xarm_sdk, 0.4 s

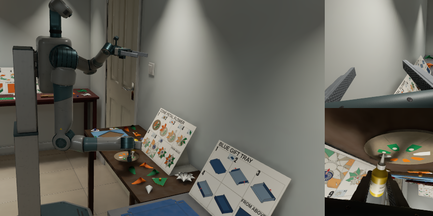R 486 -157 51, 45 79 -42, -87 50 0, 37. L 586 59 593, 66 -75 -7, -75 -66 3, 128. Camera -122 -1799 758, 42 87 -25, 91 -41 7
right.set_servo_cartesian([486.3, -157.3, 50.7, -179.6, 65.1, -119.4])
right.set_gripper_position(244)
left.set_servo_cartesian([586.0, 59.4, 592.8, 158.9, -85.6, -27.5])
left.set_gripper_position(850)

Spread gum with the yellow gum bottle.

right.set_servo_cartesian([492.3, -136.8, 56.0, -179.4, 65.0, -119.4])
right.set_gripper_position(185)
left.set_servo_cartesian([585.2, 59.0, 593.2, 159.9, -85.6, -28.5])
